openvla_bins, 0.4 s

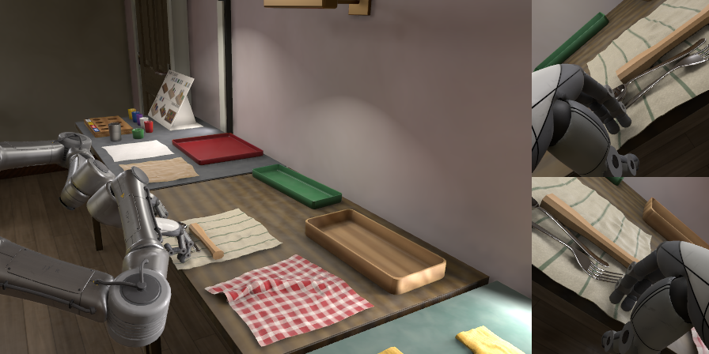R -239 210 1215, 13 91 40, 87 -30 39, 32, tips 15 27 135, 25 75 135, 7 75 135, -11 44 71. L -328 154 1372, 14 91 40, -87 30 -39, 32, tips 15 -27 134, 25 -74 135, 7 -75 135, -11 -43 71. Base. Camera 626, 1 -94 -34

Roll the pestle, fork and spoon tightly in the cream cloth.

126 132 133 154 141 84 78 128 128 128 128 128 128 127 128 128 128 128 128 129 133 130 153 144 84 78 128 128 128 128 127 128 127 129 128 128 128 128 128 128 128
